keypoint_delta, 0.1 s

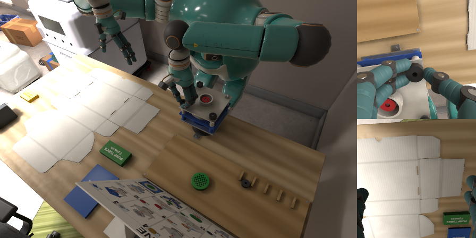R -262 449 709, 0 100 0, 83 0 -56, 126, tips 0 -75 146, 12 74 147, -12 74 147. L -21 513 508, 0 100 0, -70 0 72, 15, tips 0 17 144, 12 -15 146, -12 -16 146. Base. Camera 1406, -5 77 64, 100 7 0

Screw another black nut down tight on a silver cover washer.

L500501500510500489489501511t500487495i500510496m500511496
